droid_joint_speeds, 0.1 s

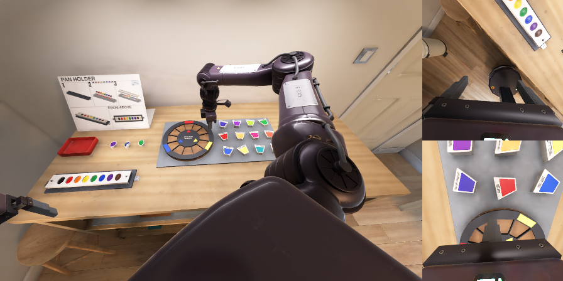R joints 103 60 -120 80 -73 9 54, 509 -432 78, 0 0 -100, -82 57 0, 0. L joints 136 45 -130 112 -74 27 149, 453 234 229, 0 0 -100, 0 -100 0, 110. Torso joints 762. Base. Head -44 50. Camera 109 -55 618, 46 -44 -77, -69 -72 0

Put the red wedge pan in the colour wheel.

[0.06, 0.23, 0.01, 0.24, -0.04, -0.10, -0.01, 0.72, 0.02, 0.01, 0.01, 0.03, -0.01, 0.00, 0.02, 0.00, 0.000, 0.000, 0.000, 0.00, 0.00, 0.00]
